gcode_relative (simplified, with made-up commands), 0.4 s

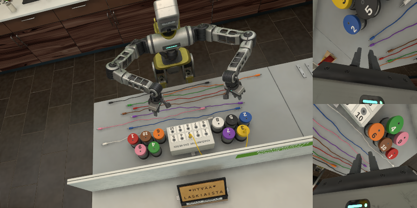R 504 -177 213, 14 -16 -98, 84 -50 20, 21. L 503 319 198, 11 32 -94, -82 -51 -27, 21. Base. Camera 1112 -72 1351, -50 -7 -86, 14 98 -17

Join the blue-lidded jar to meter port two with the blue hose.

T1 G91 G1 X-17.9 Y-84.0 Z-34.1 A-15.8 B10.0 C7.5 S21.4
T2 G91 G1 X-4.4 Y1.0 Z-7.9 A3.4 B2.6 C-2.4 S21.4
